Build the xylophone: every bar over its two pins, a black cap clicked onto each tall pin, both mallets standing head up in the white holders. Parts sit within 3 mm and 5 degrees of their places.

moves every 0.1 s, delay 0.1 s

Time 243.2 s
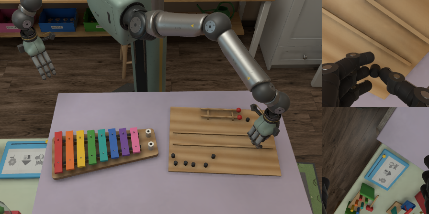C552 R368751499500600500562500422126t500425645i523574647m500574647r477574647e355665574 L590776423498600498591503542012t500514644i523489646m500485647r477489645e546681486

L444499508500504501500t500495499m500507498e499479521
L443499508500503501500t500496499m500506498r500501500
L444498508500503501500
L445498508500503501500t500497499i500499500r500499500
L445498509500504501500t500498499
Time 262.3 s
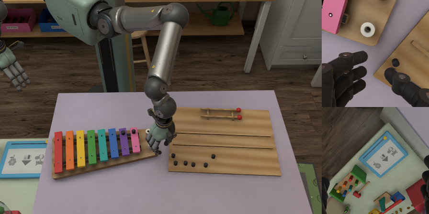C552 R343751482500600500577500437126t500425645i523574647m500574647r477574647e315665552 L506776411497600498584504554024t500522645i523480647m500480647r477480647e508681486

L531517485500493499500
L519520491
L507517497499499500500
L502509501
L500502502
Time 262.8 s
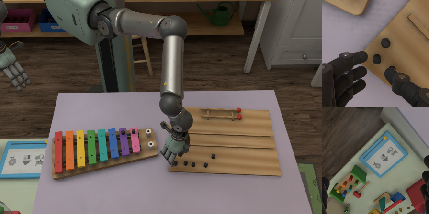C552 R343751482500600500577500437126t500425645i523574647m500574647r477574647e314665552 L513784407497600498581504558024t500522645i523480647m500480647r477480647e508687481

Le497498498
hold
hold
L500507501
L501515501
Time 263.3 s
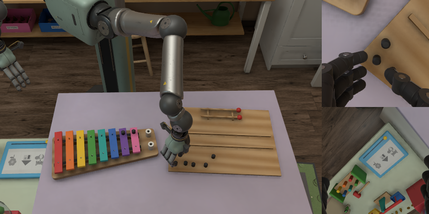C552 R343751482500600500577500437126t500425645i523574647m500574647r477574647e315665552 L513785407497600498581504558024t500522645i523480647m500480647r477480647e508687481

L501518501
L501516501
L500513502
L500509502
L499504501
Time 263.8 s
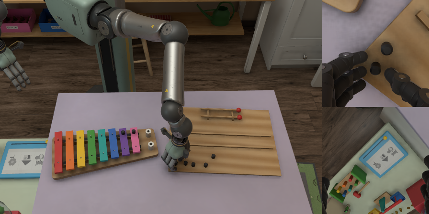C552 R343751482500600500577500437126t500425645i523574647m500574647r477574647e314665552 L513794407497600498581504558024t500522645i523480647m500480647r477480647e509692479

hold
L500499502
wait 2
Lt500498500i500502500m500502500r500502500
Lt500495500i500505500m500505500r500506500
Li500506500
Lt500495500i500506500m500505500r500506500
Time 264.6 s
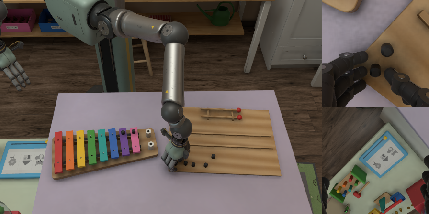C552 R343751482500600500577500437126t500425645i523574647m500574647r477574647e315665552 L513794407497600498581504558019t500520645i523483647m500483647r477483647e509692479

Lt500495500m500504500
Lt500497499i500502499m500502499r500502499
Lt500493497i500503498m500504498r500503498
Lt500490496i500504498m500506498r500505498
L499497501
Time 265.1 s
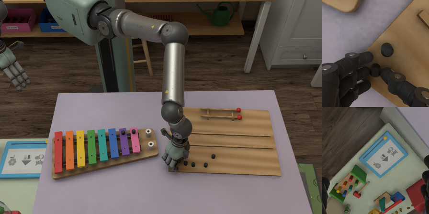C552 R343751482500600500577500437126t500425645i523574647m500574647r477574647e315665552 L513794407497600498581504558012t500514644i523489645m500485647r477489645e509692479

L499490501i500503499m500508497
L499481502m500510497r500502500
L497470504t500494498i500502500
L492462506500501499500
L477466511500504499500m500511496r500501500
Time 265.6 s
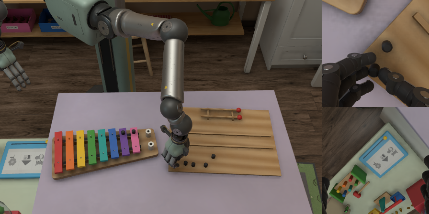C552 R343751482500600500577500437126t500425645i523574647m500574647r477574647e314665552 L512785408497600498581504558011t500513644i523492645m500484647r477492645e508686482

L463476517500507500500
L456487520500508500500t500495498
L453494521500509500500m500509497
L453497521500510500500t500496499i500499500m500508498r500499500
L452497522500510501500t500497499e498495502
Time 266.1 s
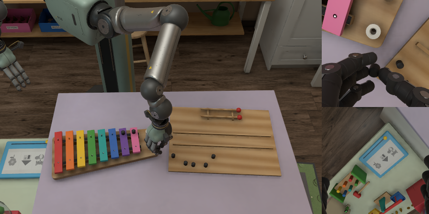C552 R343751482500600500577500437126t500425645i523574647m500574647r477574647e315665552 L491776416498600498589503546011t500513644i523493645m500484647r477493645e509679488

L452497522500510501500m500509497
L453497522500510500500
L453498521500510500500t500497499
L453498521500510500500i500500501
L456498520500509501500t500496499
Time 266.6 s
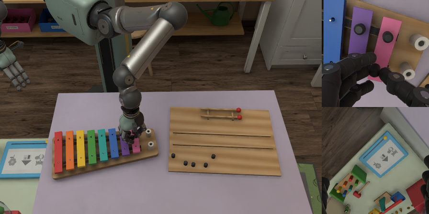C552 R343751482500600500577500437126t500425645i523574647m500574647r477574647e315665552 L465775427498600498596503528012t500514644i523492645m500485647r477492645e507678486

L460499519500508501500
L470502514500505500500e490500488
L480504509t500496499m500507498
L491503505500501501500t500497499i500499500r500499501
Lm500506498
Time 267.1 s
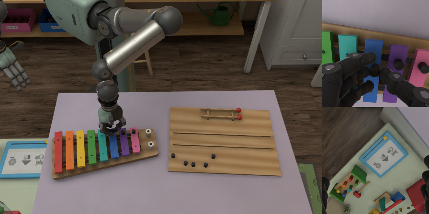C552 R343751482500600500577500437126t500425645i523574647m500574647r477574647e315665552 L448776434498600498598503519012t500514645i523492646m500485647r477492645e503679481

L500499501500500501500t500498499
Li500499500m500505498r500499500
Lt500499499
L501503501500500502500
L502507501501500505500t500496499m500506498
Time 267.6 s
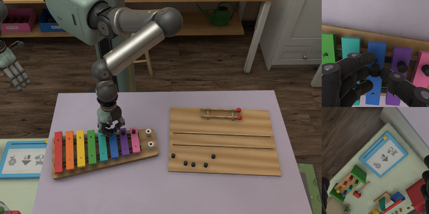C552 R343751482500600500577500437126t500425645i523574647m500574647r477574647e315665552 L448777434496600498598504518012t500516645i523491646m500485647r477491646e504680482

L502508501t500493498i500501500m500507498r500502500
L501507501t500492497i500502499r500503499
L500506501m500508497
L499505502t500494498m500507497r500501499
L500503502t500496499m500507498r500499500
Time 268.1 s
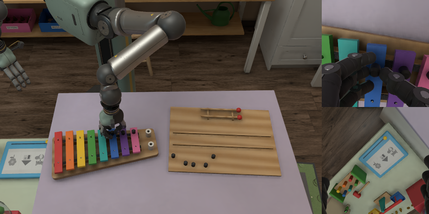C552 R343751482500600500577500437126t500425645i523574647m500574647r477574647e315665552 L448781434492600499598508518011t500514644i523492645m500485647r477493645e506683481

hold
L500499501i500500501m500508498
Lt500497499i500499501m500508497
Lm500505498
Lt500499499i500500499m500502499
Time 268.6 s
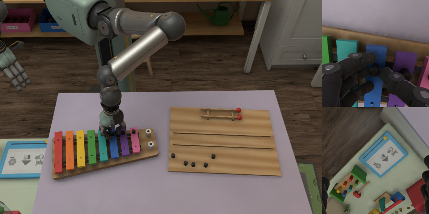C552 R343751482500600500577500437126t500425645i523574647m500574647r477574647e315665552 L448782434492600499598508518012t500515645i523492646m500485647r477492645e506684481

L500500501t500500499m500499500
Lt500501500i500500499m500499500r500499500
Li500499500m500499500
Lt500501500i500498500m500499500r500498500
Lt500503500i500496500m500497500r500496500
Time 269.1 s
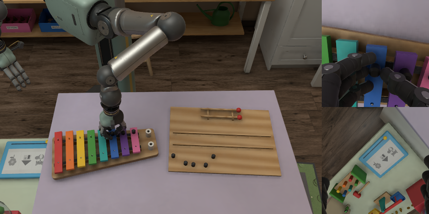C552 R343751482500600500577500437126t500425645i523574647m500574647r477574647e315665552 L448782434492600499598508518015t500516645i523492645m500483647r477491645e506684481

Lt500507500i500491501m500495500r500491501
L500497502i500491501m500497499r500491501
L500489502t500504500i500493501r500493501
L503482501i500496501
L516480497
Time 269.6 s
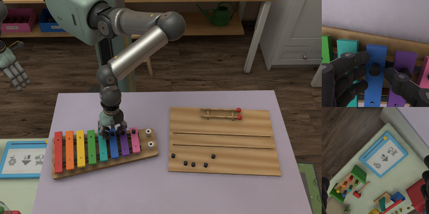C552 R343751482500600500577500437126t500425645i523574647m500574647r477574647e315665552 L449778434492600499598508518024t500522645i523482646m500480646r477482646e506682483

L531484492r500499500
L543491488500500499500i500499500
L550497487
L552499486500500498500
L551499486
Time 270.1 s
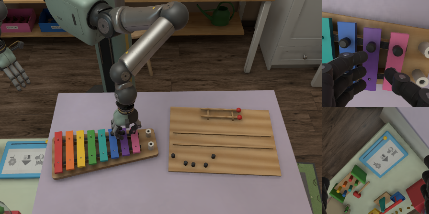C552 R343751482500600500577500437126t500425645i523574647m500574647r477574647e315665552 L471774427493600499598507518024t500522645i523480646m500480646r477481646e510678491

L551499486
L550500487500499499500e497495500
L552500486500499498500
L550501486
L545508488499500498500
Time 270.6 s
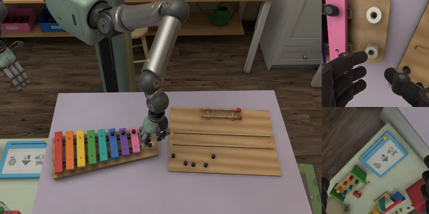C552 R343751482500600500577500437126t500425645i523574647m500574647r477574647e315665552 L497775420495600500598505519024t500522645i523480646m500480646r477481646e509676491

L538515490
L524519495
L510518499
L502510501
hold
